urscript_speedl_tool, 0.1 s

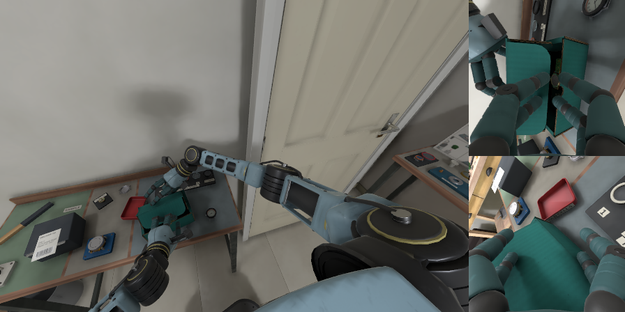R -287 564 367, -70 64 -30, 23 61 76, 84, tips 18 -50 131, 19 50 131, -19 51 131, -19 -50 131. L -219 563 257, -15 54 83, 32 82 -47, 10, tips 19 22 131, 19 -4 131, -19 -14 130, -19 16 131. Base. Camera 1520, 0 70 72, 100 0 0

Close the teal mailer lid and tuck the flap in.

speedl(in_tool([-0.006, -0.003, -0.003, -0.08, 0.13, -0.19]), a=5) # right
rq_move(63) # right
set_thumb([0.000, 0.000, 0.000]) # right
set_index([0.000, 0.000, 0.000]) # right
set_middle([0.000, 0.000, 0.000]) # right
set_ring([0.000, 0.000, 0.000]) # right
speedl(in_tool([-0.011, -0.002, 0.026, -0.04, 0.17, 0.12]), a=5) # left
rq_move(241) # left
set_thumb([0.000, -0.014, 0.000]) # left
set_index([0.000, 0.000, 0.000]) # left
set_middle([0.000, 0.012, 0.001]) # left
set_ring([0.000, -0.023, 0.002]) # left
set_base([0.000, 0.000, 0.00])
